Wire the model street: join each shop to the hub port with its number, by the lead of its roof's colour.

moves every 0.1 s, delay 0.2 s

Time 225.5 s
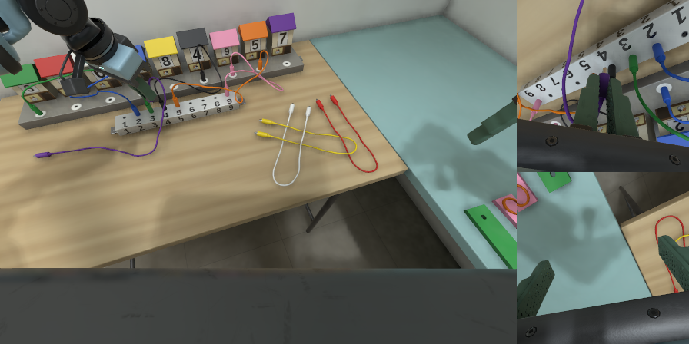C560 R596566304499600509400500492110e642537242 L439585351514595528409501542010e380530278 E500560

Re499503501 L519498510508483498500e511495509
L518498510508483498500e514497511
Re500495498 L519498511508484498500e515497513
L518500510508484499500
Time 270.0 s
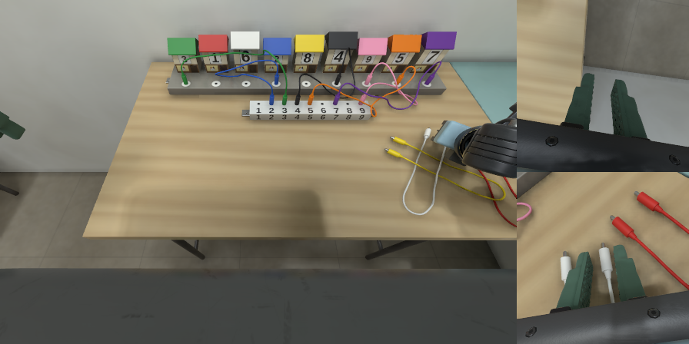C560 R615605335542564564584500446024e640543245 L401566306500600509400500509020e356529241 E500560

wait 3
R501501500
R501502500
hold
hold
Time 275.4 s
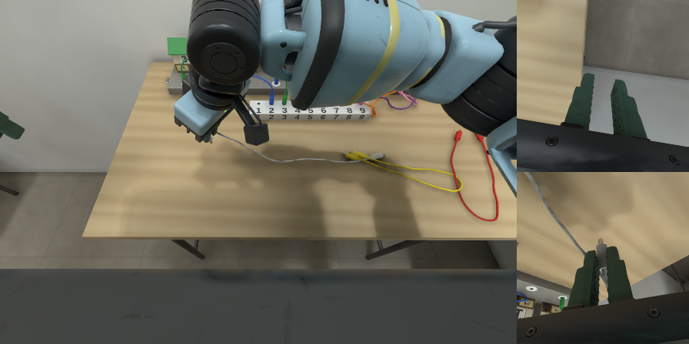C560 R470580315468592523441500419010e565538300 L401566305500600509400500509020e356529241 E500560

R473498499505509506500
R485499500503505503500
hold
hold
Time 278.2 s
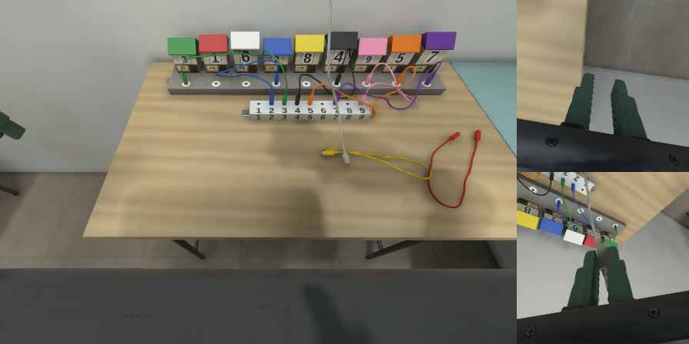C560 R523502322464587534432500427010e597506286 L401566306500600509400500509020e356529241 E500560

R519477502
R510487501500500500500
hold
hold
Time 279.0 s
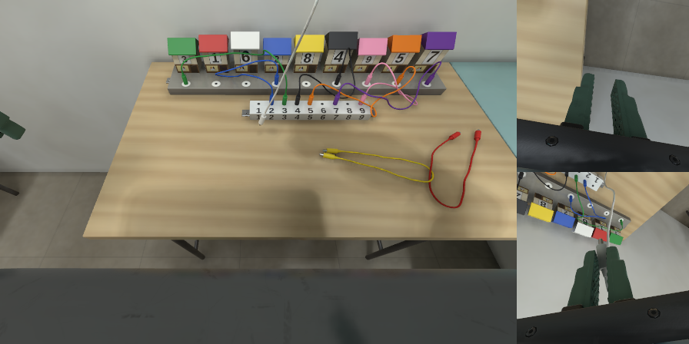C560 R530494323464587534432500427010e598502284 L401566306500600509400500509020e356529241 E500560

hold
hold
hold
hold
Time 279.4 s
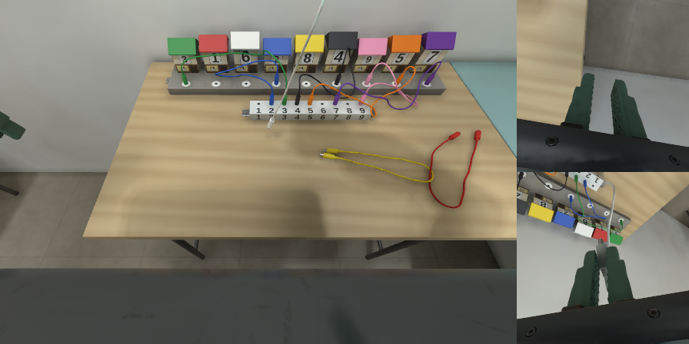C560 R530494323464587534432500427010e598502284 L401566306500600509400500509020e356529241 E500560

hold
hold
hold
hold
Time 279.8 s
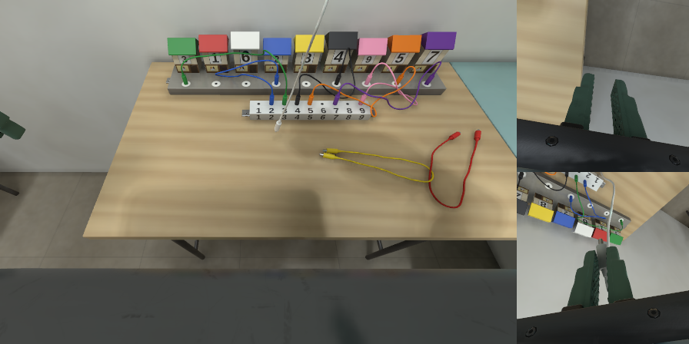C560 R530494323464587534432500427010e598502284 L401566306500600509400500509020e356529241 E500560

hold
hold
hold
hold
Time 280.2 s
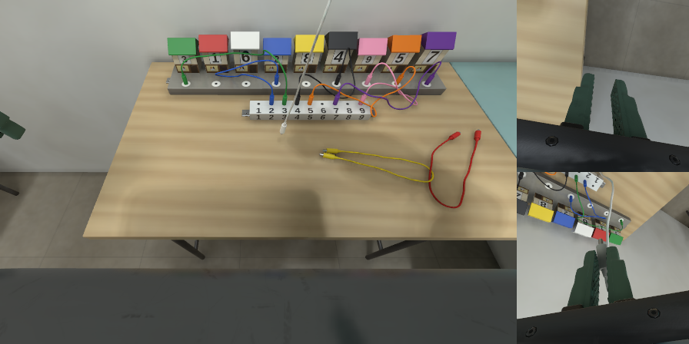C560 R530494323464587534432500427010e598502284 L401566306500600509400500509020e356529241 E500560

hold
hold
hold
hold
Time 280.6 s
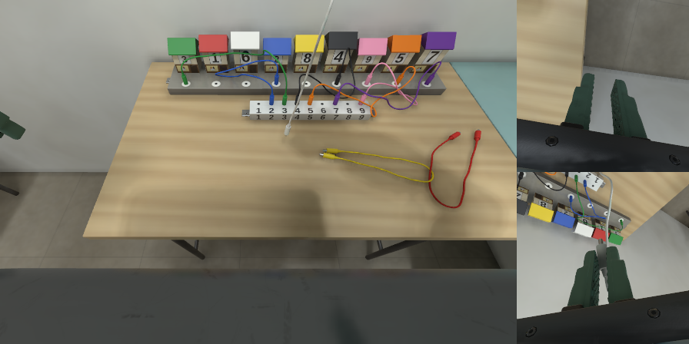C560 R529494323464587534432500427010e598502284 L401566306500600509400500509020e356529241 E500560

hold
hold
hold
hold
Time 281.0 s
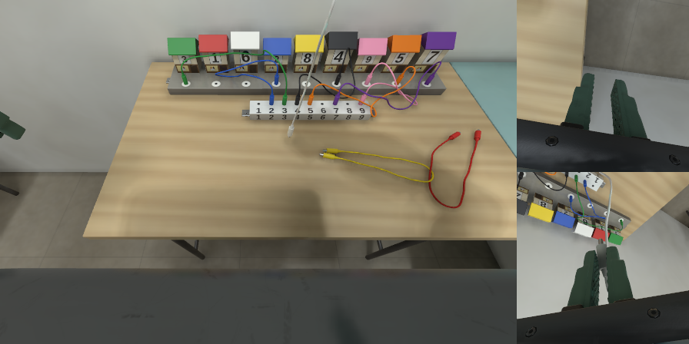C560 R529494323464587534432500427010e598502284 L401566306500600509400500509020e356529241 E500560

hold
hold
hold
hold
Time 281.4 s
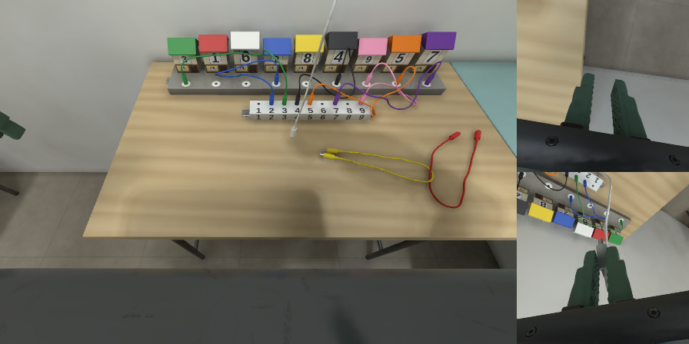C560 R529494323464587534432500427010e598502284 L401566306500600509400500509020e356529241 E500560

hold
hold
hold
hold
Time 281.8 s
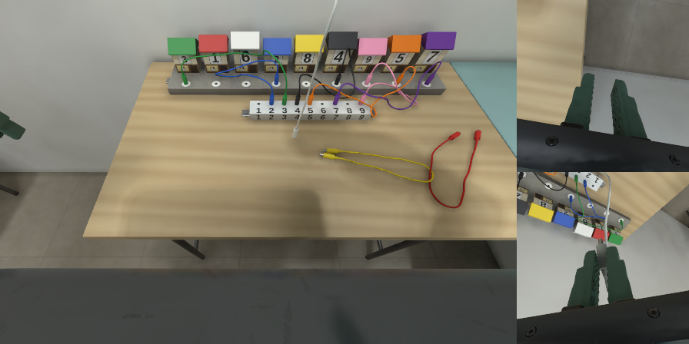C560 R529494323464587534432500427010e598502284 L401566306500600509400500509020e356529241 E500560

hold
hold
hold
hold
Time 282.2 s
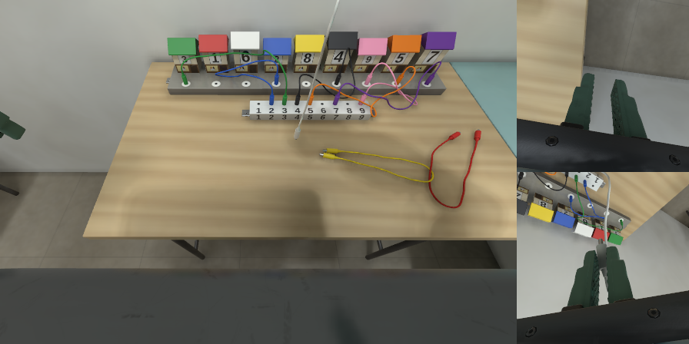C560 R529494323464587534432500427010e598502284 L401566306500600509400500509020e356529241 E500560

hold
hold
hold
hold
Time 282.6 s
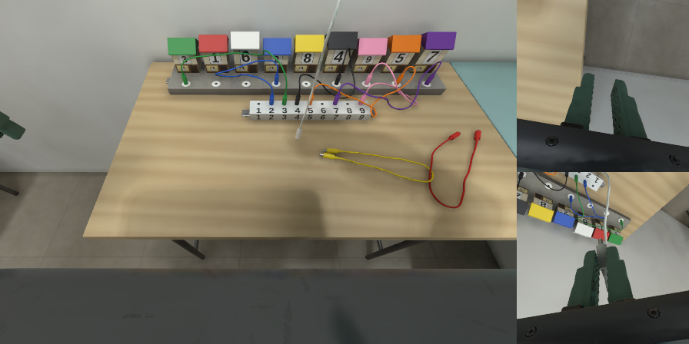C560 R529494323464587534432500427010e598502284 L401566306500600509400500509020e356529241 E500560

hold
hold
hold
hold
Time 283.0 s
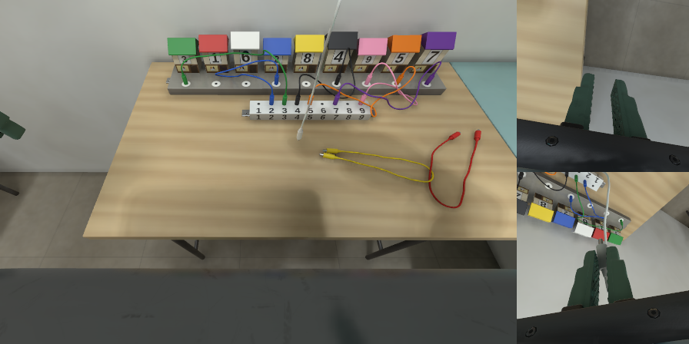C560 R529494323464587534432500427010e598502284 L401566306500600509400500509020e356529241 E500560

hold
hold
hold
hold
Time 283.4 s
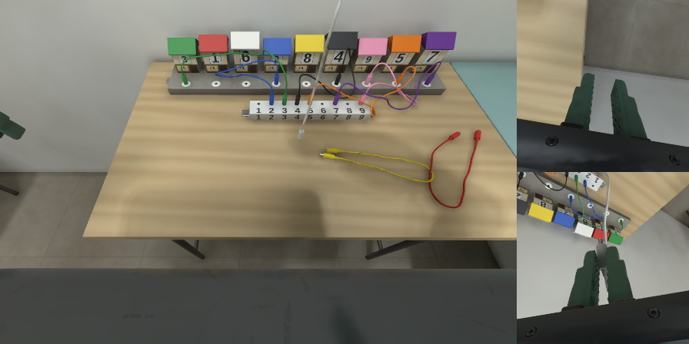C560 R529494323464587534432500427010e598502284 L401566306500600509400500509020e356529241 E500560

hold
hold
R497500497502497503500
R494500494504493505500
R492500492506489507500
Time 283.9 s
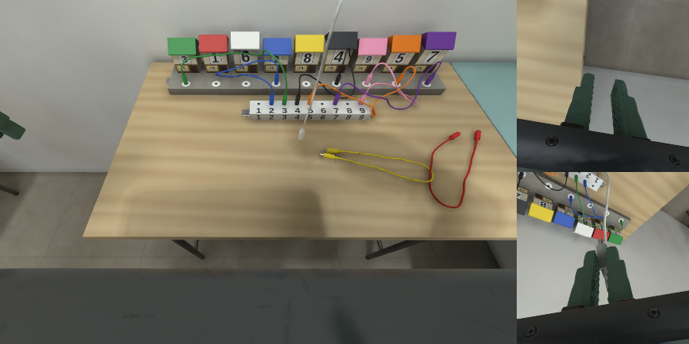C560 R529494323464587534432500427010e599503284 L401566306500600509400500509020e356529241 E500560

R491499490507487509500
R490500489507486510500e514517499
R489500489506486511500
R489499488505486511500
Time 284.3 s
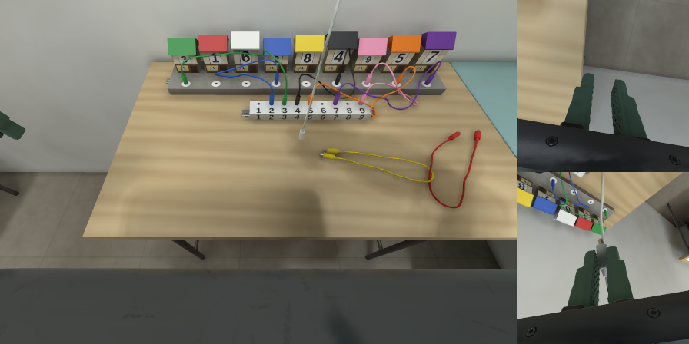C560 R526494319448579534445500416010e604509284 L401566306500600509400500509020e356529241 E500560

R489499488505486511500
R490499488505486511500
R490500487504486512500
R490500487503486512500
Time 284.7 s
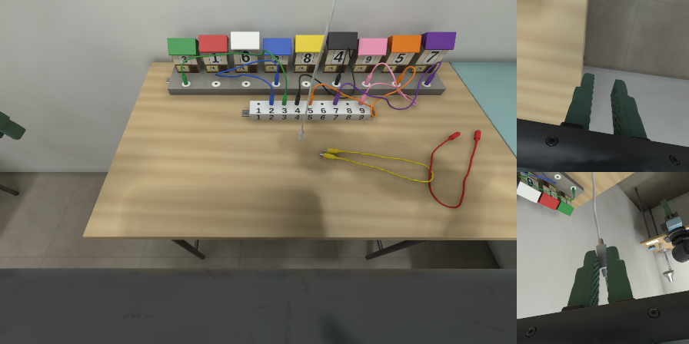C560 R521494314430566527464500407010e607518284 L401566306500600509400500509020e356529241 E500560

R491499487502486511500
R492499489501488510500
R494501492501492508500
R499513501501499503500
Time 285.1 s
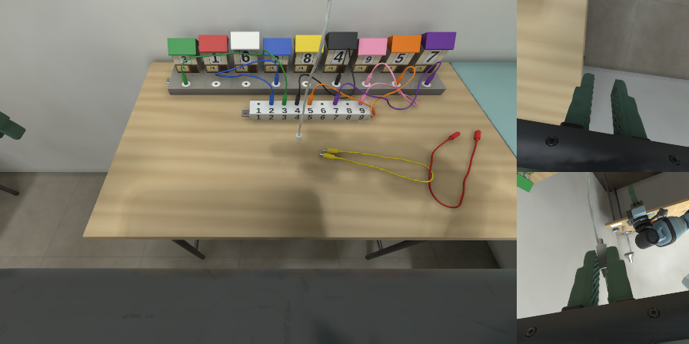C560 R517493308416552513485500401010e608528286 L401566306500600509400500509020e356529241 E500560

R503526511500507499500
R507539519499514496500e518515488
R509547522499517495500e520514485
R510551523498518495500e520516484
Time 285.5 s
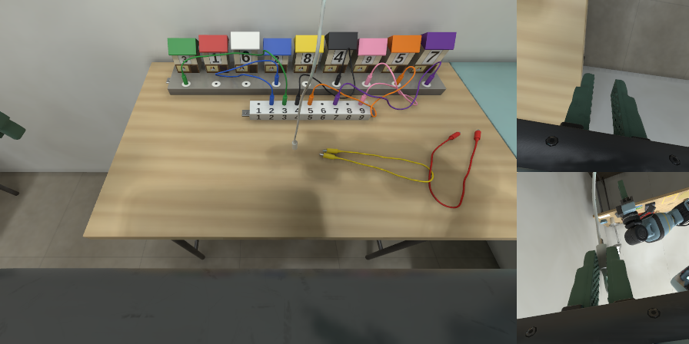C560 R518504311415550519478500402010e612534283 L401566306500600509400500509020e356529241 E500560

R510552524498518495500
R510552524498518495500
R510551523498518495500
R510549523498518496500
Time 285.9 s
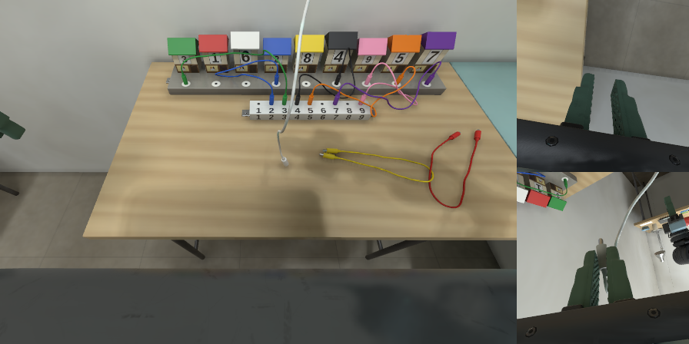C560 R521523320425555537456500410010e619542277 L401566306500600509400500509020e356529241 E500560

R511547523497518496500
R511544522497518496500
R511541522497518496500
R511537521497518496500
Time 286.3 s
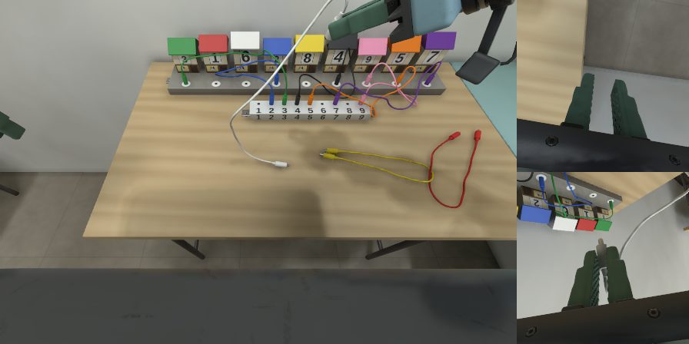C560 R526546332443562554431500428010e621548275 L401566306500600509400500509020e356529241 E500560

R511533521496518497500
R511530522496518497500e491506507
R511528521496518497500
R511525521496518497500
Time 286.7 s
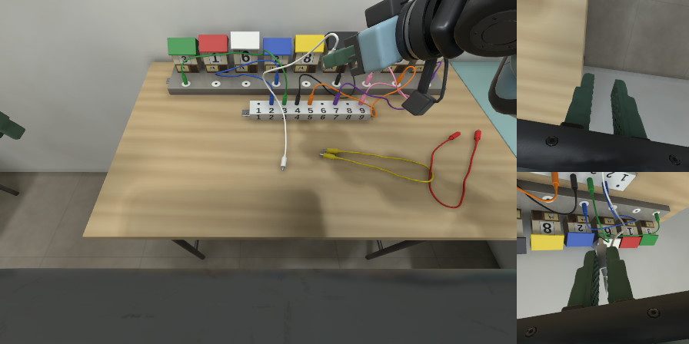C560 R531561342462567564414500449010e618553277 L401566306500600509400500509020e356529241 E500560

R511525520496519498500
R511525520496518498500
R511526520496518498500
R510531522496518499500
